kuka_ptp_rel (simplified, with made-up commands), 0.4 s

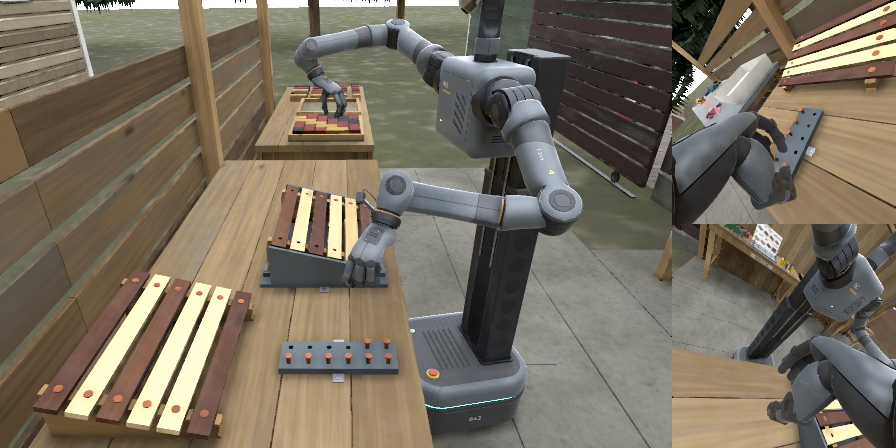R joints 101 98 -103 97 139 -104 -124, 418 -420 291, 0 1 -100, -77 64 1, 43, tips 17 17 124, 26 77 125, 6 76 125, -15 77 121. L joints -5 56 -8 118 18 -83 72, 499 447 124, 1 0 -100, -69 -72 -1, 9, tips 17 -28 108, 26 -65 109, 6 -44 75, -13 -40 67. Torso joints 707. Base. Camera 692 1239 702, -15 -87 -47, -99 17 -1

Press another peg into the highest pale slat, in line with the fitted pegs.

R: PTP_REL {A1 0.01, A2 0.01, A3 0.00, A4 -0.05, A5 0.01, A6 -0.04, A7 -0.03}
L: PTP_REL {A1 -0.70, A2 -1.51, A3 0.83, A4 -12.89, A5 -0.73, A6 8.91, A7 -0.42}
L: GRIP(9.7)
